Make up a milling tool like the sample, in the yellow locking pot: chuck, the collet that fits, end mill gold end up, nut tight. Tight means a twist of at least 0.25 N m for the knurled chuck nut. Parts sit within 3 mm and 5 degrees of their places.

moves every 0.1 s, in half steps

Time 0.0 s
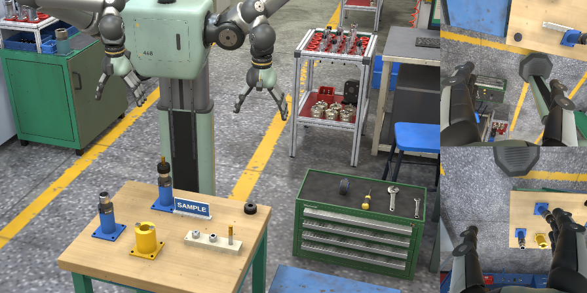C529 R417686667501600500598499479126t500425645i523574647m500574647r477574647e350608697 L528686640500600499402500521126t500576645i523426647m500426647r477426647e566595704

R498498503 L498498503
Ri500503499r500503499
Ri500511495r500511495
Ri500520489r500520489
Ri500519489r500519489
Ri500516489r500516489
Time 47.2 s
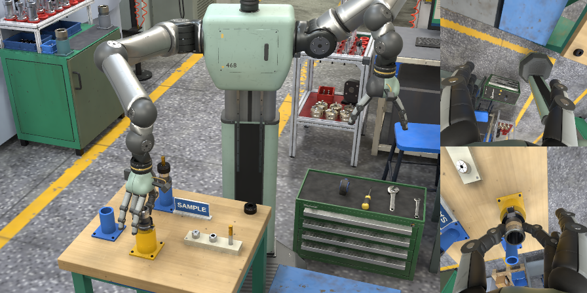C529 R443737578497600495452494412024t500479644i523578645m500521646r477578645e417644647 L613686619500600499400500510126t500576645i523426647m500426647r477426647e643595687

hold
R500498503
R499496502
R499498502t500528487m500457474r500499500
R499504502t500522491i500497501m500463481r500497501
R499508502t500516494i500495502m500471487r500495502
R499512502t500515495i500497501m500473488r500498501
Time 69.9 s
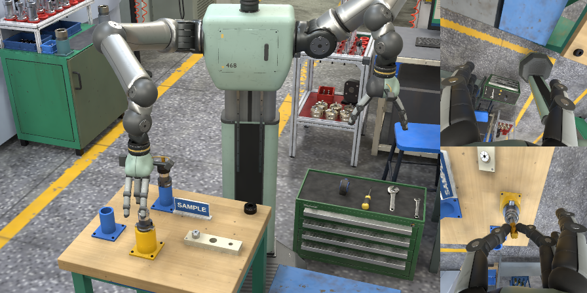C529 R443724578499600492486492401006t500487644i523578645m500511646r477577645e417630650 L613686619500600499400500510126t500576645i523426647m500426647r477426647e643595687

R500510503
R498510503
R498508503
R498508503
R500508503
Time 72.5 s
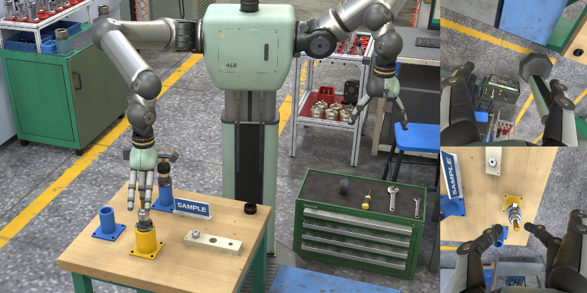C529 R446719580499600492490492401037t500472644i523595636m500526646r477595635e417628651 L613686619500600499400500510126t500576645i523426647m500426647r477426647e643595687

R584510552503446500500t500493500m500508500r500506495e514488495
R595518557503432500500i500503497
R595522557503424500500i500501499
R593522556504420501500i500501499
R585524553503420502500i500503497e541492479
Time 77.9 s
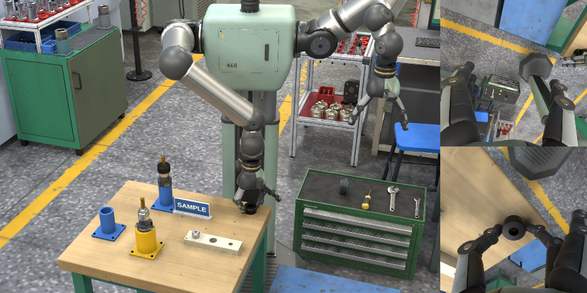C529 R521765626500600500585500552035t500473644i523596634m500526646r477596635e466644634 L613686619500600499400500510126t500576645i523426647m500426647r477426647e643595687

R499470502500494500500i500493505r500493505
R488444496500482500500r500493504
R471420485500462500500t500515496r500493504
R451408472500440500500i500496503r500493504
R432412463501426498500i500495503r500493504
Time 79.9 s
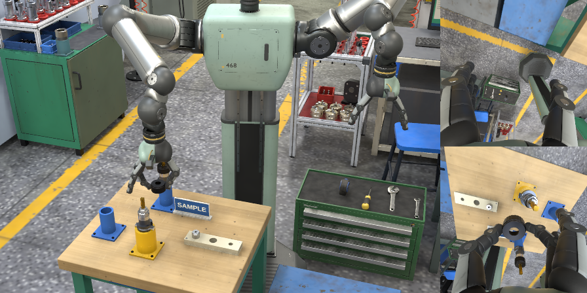C529 R451716583500600501400500495035t500473645i523578645m500526646r477578645e425619650 L613686619500600499400500510126t500576645i523426647m500426647r477426647e643595687

R442498468500464500500
R468502483499480502500
R488504496499492502500
R496502502
hold
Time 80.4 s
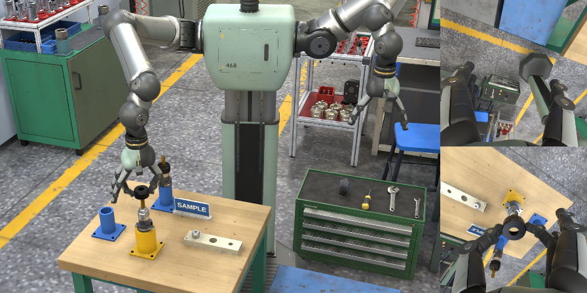C529 R443717578500600501403500477035t500473645i523578645m500526646r477578645e426621648 L613686619500600499400500510126t500576645i523426647m500426647r477426647e643595687

hold
hold
R499498502498498499500
R500500503
R499518504500500500500
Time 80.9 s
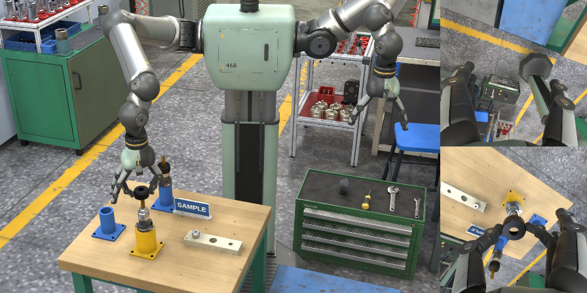C529 R443717578500600500403500476035t500473645i523578645m500526646r477578645e425621649 L613686619500600499400500510126t500576645i523426647m500426647r477426647e643595687

R499540504
R499550504
R499548502
R500530503
R499512504
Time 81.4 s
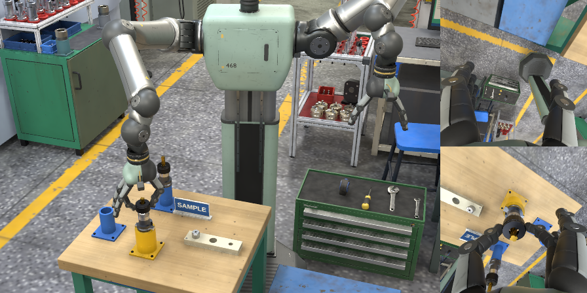C529 R443729578500600500403500476035t500473645i523578645m500526646r477578645e425627646 L613686619500600499400500510126t500576645i523426647m500426647r477426647e643595687

hold
R499498504
hold
hold
hold
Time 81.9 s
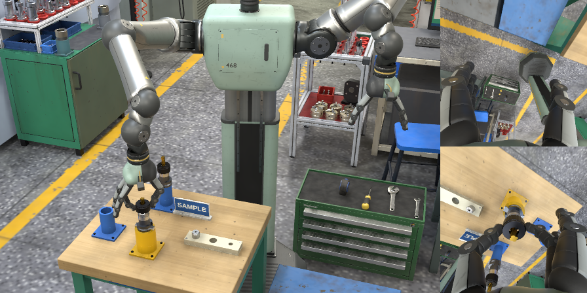C529 R443729578500600500403500476035t500473645i523578645m500526646r477578645e425627646 L613686619500600499400500510126t500576645i523426647m500426647r477426647e643595687

hold
hold
R500498503
R500498503
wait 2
R499500504
R498504503
R498508503
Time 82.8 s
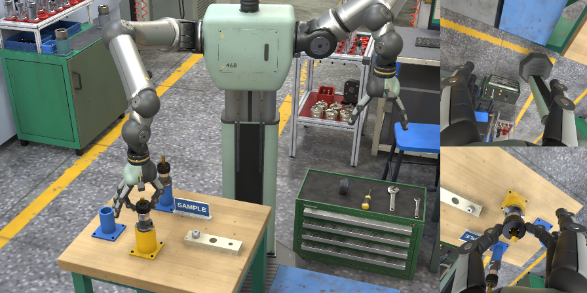C529 R443729578500600500403500476035t500473645i523578645m500526646r477578645e425628646 L613686619500600499400500510126t500576645i523426647m500426647r477426647e643595687

R498510503
R499510502
R499508502
R499498502
hold
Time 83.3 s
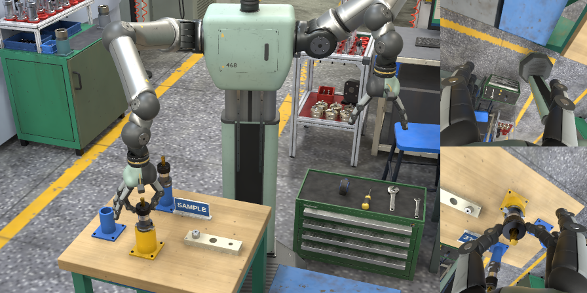C529 R443731578500600500403500476035t500473645i523578645m500526646r477578645e425629646 L613686620500600499400500510126t500576645i523426647m500426647r477426647e643595687

hold
hold
hold
hold
R499498502500520500500
R500498503500544500500e494526495
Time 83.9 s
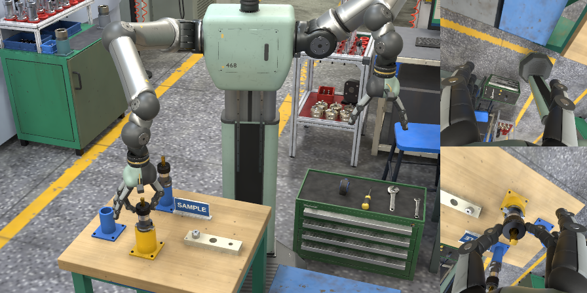C529 R443731578500600500402500482035t500473645i523578645m500526646r477578645e425629646 L613686619500600499400500510126t500576645i523426647m500426647r477426647e643595687

R500498503499572502500
R499500502499596502500
R499500502500608500500
R499498502500610500500e501518496
R499500502499610502500
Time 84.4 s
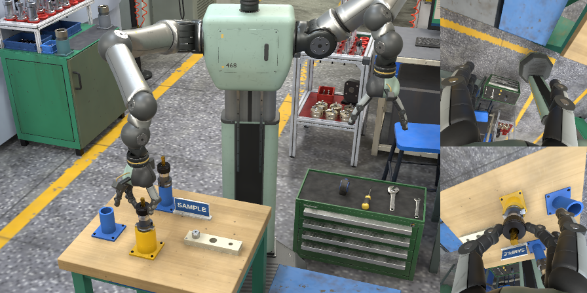C529 R442731578500600500423500563035t500474645i523578645m500526646r477578645e422635646 L613686619500600499400500510126t500576645i523426647m500426647r477426647e643595687

R500500503499610502500
R499500502500610500500e504512495
R499500502500612500500e510502493
R500498500499610502500e509498495
R500498500499610502500e509500495
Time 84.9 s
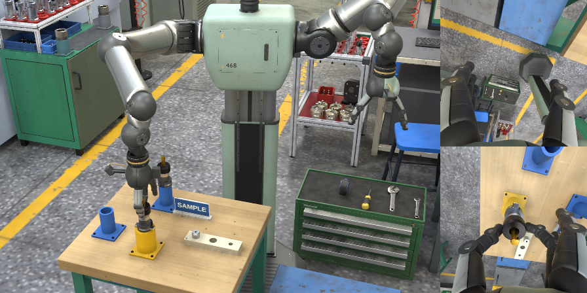C529 R442731578500600500516500599035t500474645i523578645m500526646r477578645e421637646 L613686619500600499400500510126t500576645i523426647m500426647r477426647e643595687

R499500502500610500500e509500495
R499500502500612500500e504502498
R499500502500612500500e505504496
R499500502500610500500e505504496
R499498502499610502500e502508497
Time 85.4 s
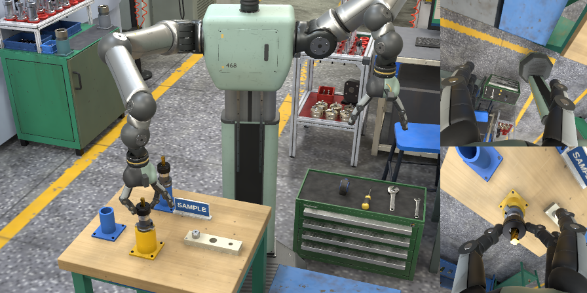C529 R442731578500600500593500536035t500474645i523578645m500526646r477578645e421637646 L613686619500600499400500510126t500576645i523426647m500426647r477426647e643595687

R499500502499610502500e505502496
R499500502500610500500e504500498
R499498502499612502500e504500498
R499500502499612502500e505502496
R499500502499608502500e505502496
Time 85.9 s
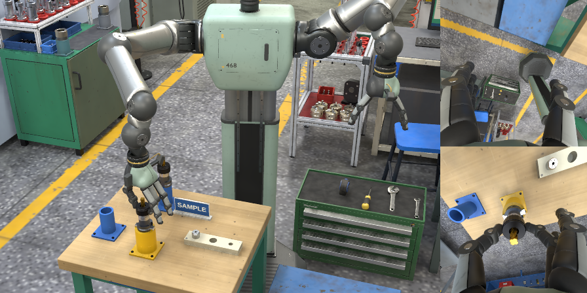C529 R442731578500600500578500438035t500473645i523578645m500526646r477578645e421637646 L613686619500600499400500510126t500576645i523426647m500426647r477426647e643595687

R499500502500610500500e504500498
R499500502500610500500
R499500502499610502500e504502498
R499500502499612502500
R499500502499610502500e504514495
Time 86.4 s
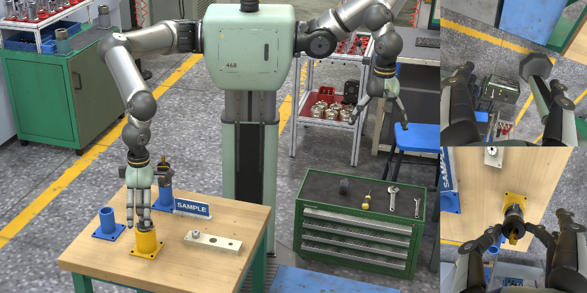C529 R443731578500600500486500401035t500473645i523578645m500526646r477578645e421638646 L613686619500600499400500510126t500576645i523426647m500426647r477426647e643595687

R499500502500606500500
R499500502500588500500e501508498
R499500502500564500500e503498500
R500500503499534502500
hold
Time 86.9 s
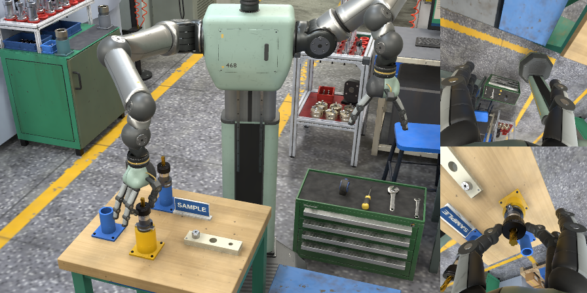C529 R443731578500600500426500433035t500473645i523578645m500526646r477578645e420640646 L613686619500600499400500510126t500576645i523426647m500426647r477426647e643595687

hold
hold
R498500503500496500500t500508498m500488497
R498500503500490500500t500499500m500499500
R499500502500472500500m500501500
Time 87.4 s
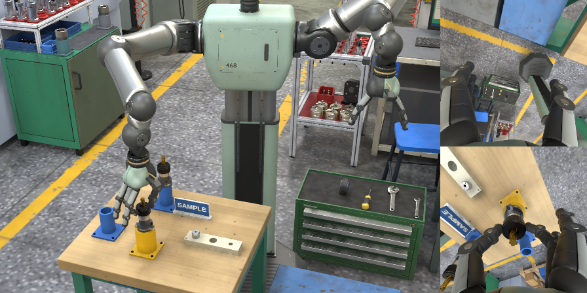C529 R443731578500600500428500431036t500473645i523578645m500527646r477578645e420639646 L613686619500600499400500510126t500576645i523426647m500426647r477426647e643595687

R500500503500450500500
R499500502501422498500t500499500m500501500e508486499
R499498502500400497500
R498498503500390500500t500495500i500502499m500504500r500502499e510478500
R499498504500386500500t500494500i500513493r500513493
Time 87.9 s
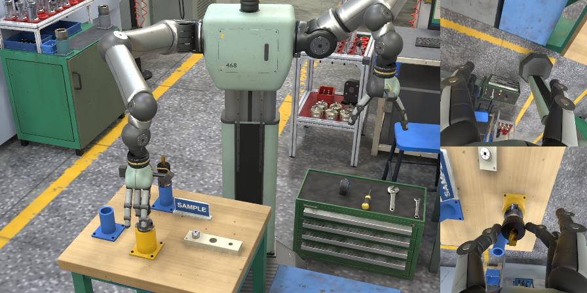C529 R443731578500600500495500400042t500470645i523578645m500529646r477578645e422635646 L613686619500600499400500510126t500576645i523426647m500426647r477426647e643595687

R500498503501386498500i500517490r500516490
R499498502501386498500t500498500i500516489r500516490
R499498502500388500500i500512491r500512491e507496498
R499498504498388499500i500508493r500508494e501502498
R499500504501386498500i500505496r500506495e502508497
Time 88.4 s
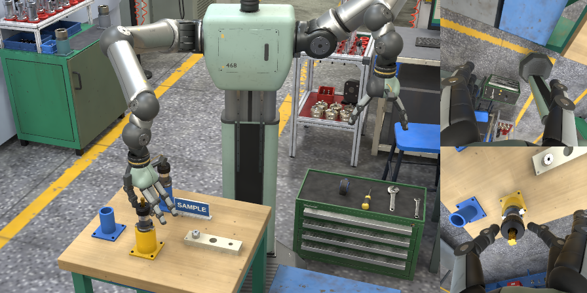C529 R443731578500600500585500448049t500466645i523599632m500532646r477598632e423632646 L613686619500600499400500510126t500576645i523426647m500426647r477426647e643595687

R498498503500388500500i500503498e504508495
R499498502500390500500
R500498503500388500500e509500495
R500498503501386498500e506506495
R499500504501386498500e502508497
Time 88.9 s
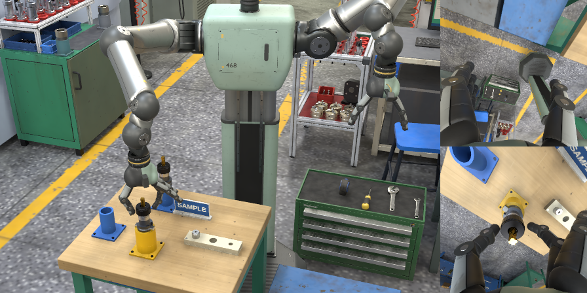C529 R443731578500600500588500548049t500466645i523602629m500532646r477602630e423632646 L613686619500600499400500510126t500576645i523426647m500426647r477426647e643595687

R498498503500386500500e505502496
R498498503500388500500e505502496
R499498502501388498500
R500500503501388498500e505504496
R500498503498386499500e500510497
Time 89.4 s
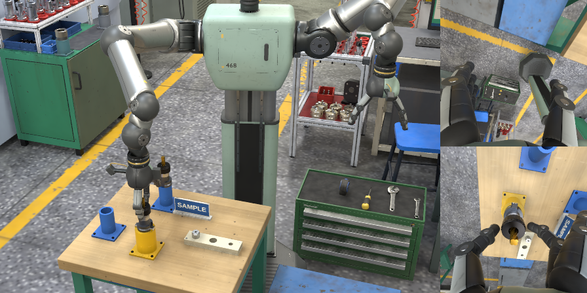C529 R443731578500600501500499600049t500466645i523602630m500532646r477602630e423632646 L613686619500600499400500510126t500576645i523426647m500426647r477426647e643595687

R498500503498388499500i500500499
R498498503500390500500e505502496
R500498503501386498500i500501499e504508495
R499500502501388498500e505504496
R499498502500386500500i500503498e504502498
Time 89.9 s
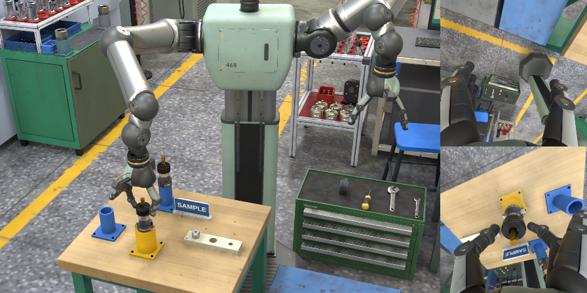C529 R442731578500600500413500549049t500466645i523600632m500532646r477602630e423632646 L613686619500600499400500510126t500576645i523426647m500426647r477426647e643595687

R500498503500388500500i500503497
R498498503501392498500i500502498
R499498502501410498500
R499496502498436499500
R500498503498468499500
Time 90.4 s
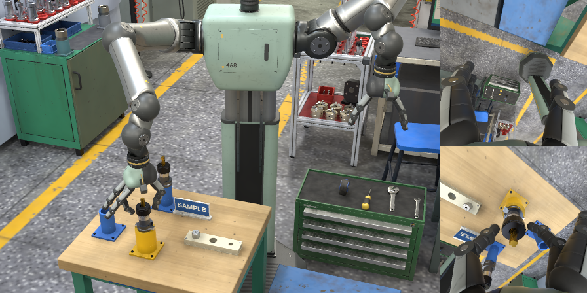C529 R443731578500600500407500464049t500466645i523603629m500532646r477602630e425629646 L613686619500600499400500510126t500576645i523426647m500426647r477426647e643595687

R499498504500490500500
hold
hold
R499498502500502500500t500502500m500499500
Rt500505500m500496500
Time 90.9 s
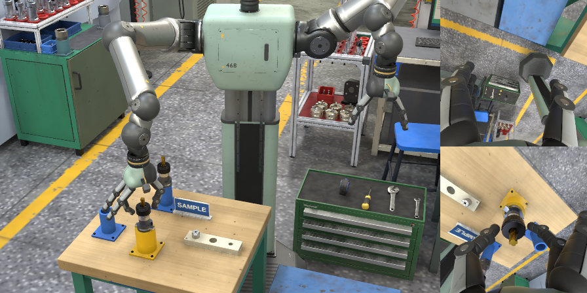C529 R442731578500600500408500460048t500466645i523603629m500532646r477602630e425628646 L613686619500600499400500510126t500576645i523426647m500426647r477426647e643595687

R499498502500504500500t500505500
R499498502500506500500t500505500m500496500
R499498502498508499500t500505500m500496500
R499498502498514499500t500505500m500496501
R498498503500534500500t500501500m500496501
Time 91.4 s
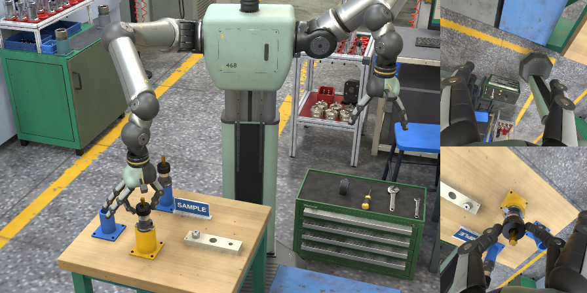C529 R443731578500600500405500470038t500471645i523603629m500527647r477602630e424629646 L613686619500600499400500510126t500576645i523426647m500426647r477426647e643595687

R498498503500554500500t500505498i500499501m500493498r500499501
R500500503499580502500t500511496i500494505m500484494r500496504
R500500503499600502500t500517495m500478492r500494505
R500498503500610500500t500515495i500494505m500478492r500494505
R499498504500612500500t500515496i500494505m500477492r500494505
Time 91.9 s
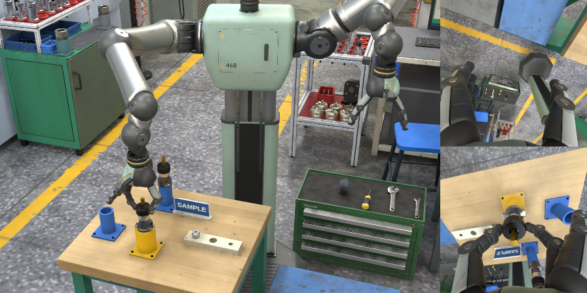C529 R442731578500600500415500552035t500473644i523596634m500526646r477596635e422634646 L613686619500600499400500510126t500576645i523426647m500426647r477426647e643595687

R499498504500612500500i500494505r500493505
R500498503500612500500i500493505e505514494
R500498503500612500500r500494504
R502498504499610502500r500494504e506504495
R502498504499610502500i500497502r500494503e509498495
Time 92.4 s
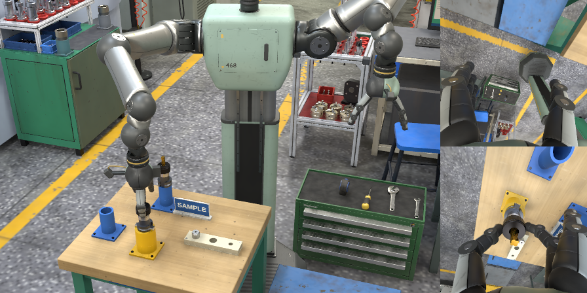C529 R442731578500600500502500600035t500473645i523589640m500526646r477587641e420638646 L612686619500600499400500510126t500576645i523426647m500426647r477426647e643595687

R502498504500612500500e509498495
R502498501500610500500e505506496
R502498501500610500500r500496502e505506496
R502498501499612502500r500495502e508500496
R502498501499610502500e509498495
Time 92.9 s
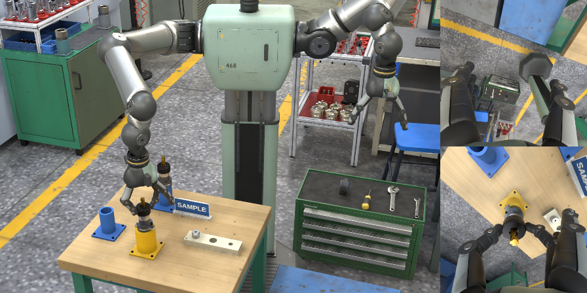C529 R442731578500600500588500547035t500473645i523587642m500526646r477580644e421637646 L613686619500600499400500510126t500576645i523426647m500426647r477426647e643595687

R502498501500610500500e509498495
R502500501500610500500
R502498501499610502500e505506496
R500498500499612502500e504502498
R500498500499610502500e504502498
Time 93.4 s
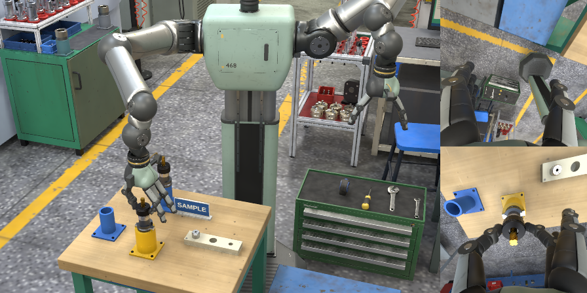C529 R443731578500600500585501448035t500473645i523587642m500525646r477578645e421638646 L613686619500600499400500510126t500576645i523426647m500426647r477426647e643595687

R500498500498612499500e505500496
R500500500498612499500e505502496
R499498502499612502500e504500498
R499498502499610502500e505502496
R500500500500610500500e505504496
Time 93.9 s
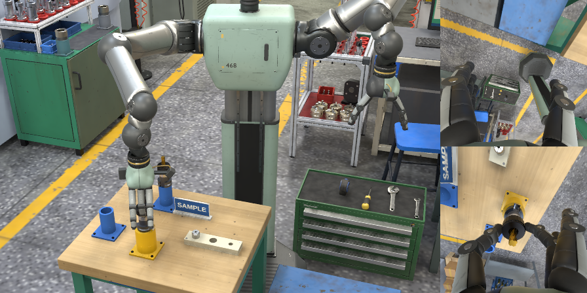C529 R443731578500600500497500400035t500473645i523587642m500525646r477578645e421637646 L613686619500600499400500510126t500576645i523426647m500426647r477426647e643595687

R499498502500612500500
R499498502499608502500e500516497
R499500502499588502500
R499498502500562500500
R499498502500534500500
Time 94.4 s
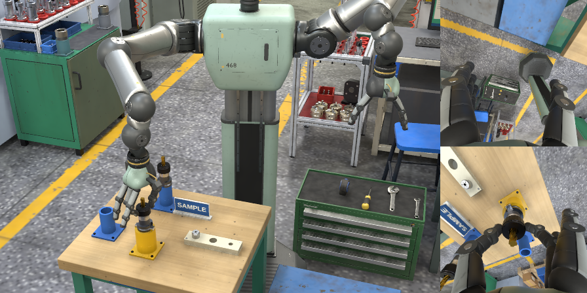C529 R443731578500600500429500430035t500473645i523587642m500525646r477578645e420641646 L613686619500600499400500510126t500576645i523426647m500426647r477426647e643595687

hold
hold
R499498502500496500500t500512497m500483495r500499500
R499498502500488500500t500504499m500494499r500499500
R499498502498470499500t500499500m500501500r500501500
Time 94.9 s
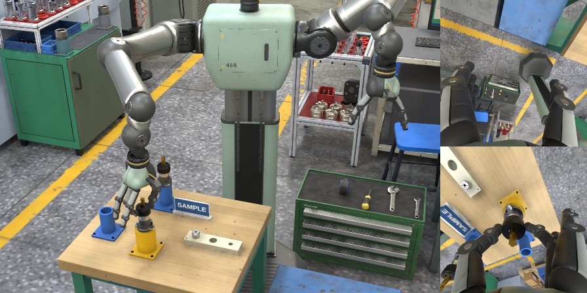C529 R442731578500600500430500429036t500472645i523587642m500526647r477577645e420641645 L613686619500600499400500510126t500576645i523426647m500426647r477426647e643595687

R500500503498450499500r500501500
R499500504500422500500m500501500e510484497
R498500503500400500500t500499500
R499496502500392500500t500497500m500502500
R498498503501388498500t500495500i500505496m500505500r500508496e515478497
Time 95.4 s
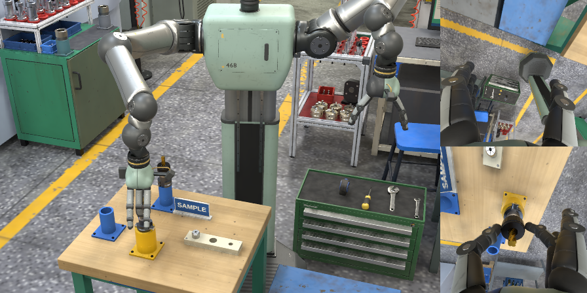C529 R443731578500600500506500400042t500469645i523587641m500529647r477579644e421637646 L613686619500600499400500510126t500576645i523426647m500426647r477426647e643595687

R498498503501388498500t500494500i500508494r500514492
R498498503500388500500t500496500i500512491r500514492
R500498503500388500500t500499500i500511492r500513491
R500498503500388500500i500508494r500510493e505502496
R500498503501390498500i500504496r500508494
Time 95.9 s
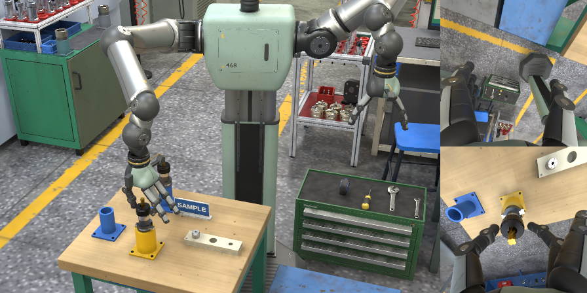C529 R443731578500600500590500456050t500465645i523601631m500532647r477599632e423632646 L613686619500600499400500510126t500576645i523426647m500426647r477426647e643595687

R498500503501388498500i500502498r500505496e505504496
R499498502500386500500i500502498e501508498
R499500504500388500500i500503498
R499500504501386498500i500504496r500501499e505502496
R500498503501388498500i500502498e502508497
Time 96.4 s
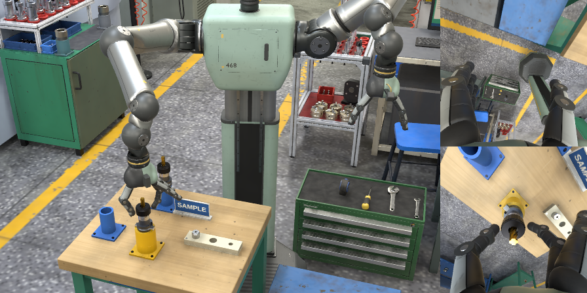C529 R443731578500600500582500558050t500465645i523602629m500532647r477602629e423632646 L613686619500600499400500510126t500576645i523426647m500426647r477426647e643595687

R498498503500390500500
R498498503500386500500e504502498
R500498503500388500500e502508497
R499500502501388498500
R499498502501388498500e508500496
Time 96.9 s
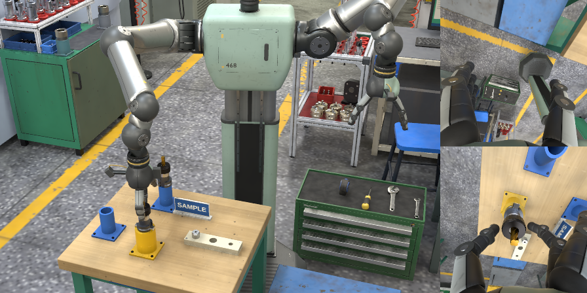C529 R442731578500600501490499599050t500465645i523603629m500532647r477603629e423632646 L613686619500600499400500510126t500576645i523426647m500426647r477426647e643595687

R499498502498388499500e501504498
R499500504498386499500e501502498
R499498504500386500500e505502496
R500498503501388498500e506506495
R499498502501388498500e506504495
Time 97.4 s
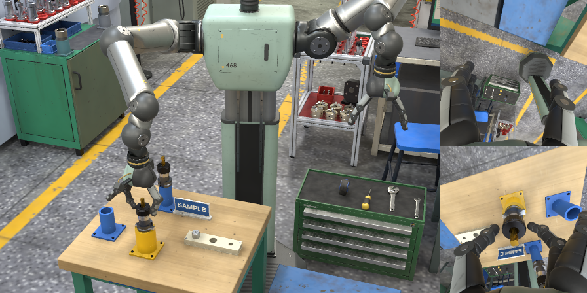C529 R443731578500600500408500540050t500465645i523603629m500532647r477603629e423632646 L613686619500600499400500510126t500576645i523426647m500426647r477426647e643595687

R499498502500388500500e505504496
R499500502500390500500
R498498503500412500500
R498496503500438500500
R500498503500466500500
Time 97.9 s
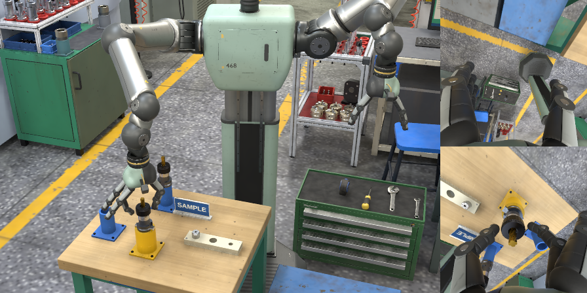C529 R442731578499600500407500464050t500465645i523603629m500532647r477603629e424630646 L613686619500600499400500510126t500576645i523426647m500426647r477426647e643595687

hold
R499498502498498499500
R498498503
hold
Rt500502500m500498500
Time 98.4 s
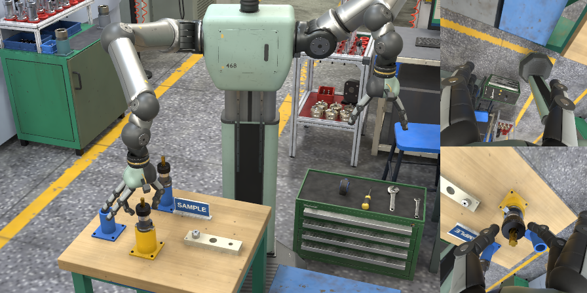C529 R442731578500600500409500459050t500465645i523603629m500532647r477603629e424630646 L613686619500600499400500510126t500576645i523426647m500426647r477426647e643595687

R499498502500502500500t500505500m500495500
R497498500t500505500
R499498502500504500500t500505500m500495500
R498498503500506500500t500506500m500495500
R498500503500508500500t500506500m500495500
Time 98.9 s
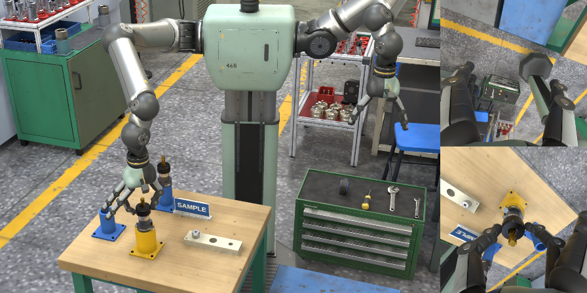C529 R442731578500600500407500463038t500471645i523603629m500526647r477603629e424630646 L613686619500600499400500510126t500576645i523426647m500426647r477426647e643595687

R499500502500514500500t500501500m500499500
R499500502500532500500t500507498i500498502m500491498r500498502
R498500503500554500500t500512496i500494505m500483494r500494505
R498500503500582500500t500516494i500494505m500476491
R499498504500600500500t500515495i500494505r500494505
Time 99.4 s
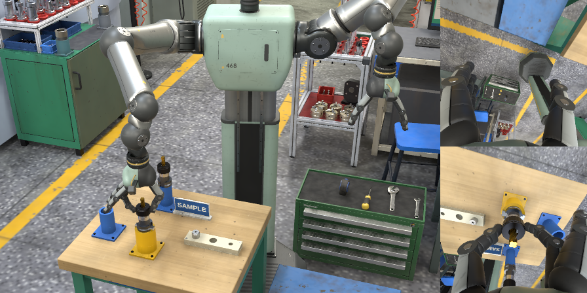C529 R442731578500600500401500513035t500472645i523598633m500525646r477597633e423633646 L613686619500600499400500510126t500576645i523426647m500426647r477426647e643595687

R499498504500610500500t500516495i500494505r500494505
R500498503499612502500i500494505r500494505
R500498503499612502500i500493505r500493505
R500498503500610500500e502510497
R502498501500610500500e508498496
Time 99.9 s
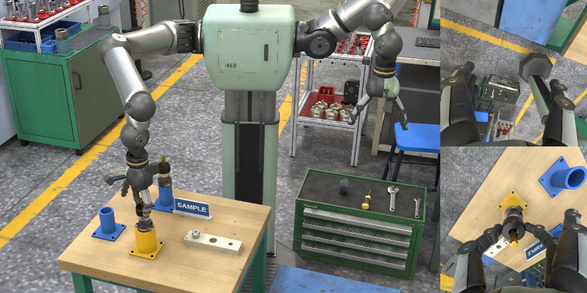C529 R442731578500600500461500592035t500473645i523589640m500525646r477589640e421638646 L613686619500600499400500510126t500576645i523426647m500426647r477426647e643595687

R503498502499610502500i500498501r500498501e505502496
R502498501499612502500i500498501r500498501e504500498
R502498501500610500500i500497502r500498501e509500495
R503498500500612500500i500496502r500497502e508500496
R503498500499610502500e504502498
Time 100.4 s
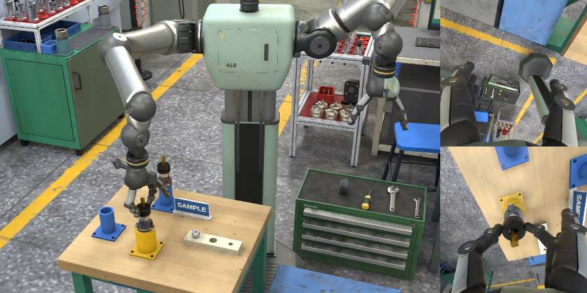C529 R442731578500600501561499579035t500473645i523584642m500525646r477586642e421638646 L613686619500600499400500510126t500576645i523426647m500426647r477426647e643595687

R501498498499610502500e505504496
R500498500499612502500i500498501e504502498
R500498500499612502500t500515496i500497501r500500499e505504496
R498498499499610502500e504502498
R498498499497612500500i500497501r500499500e506502495
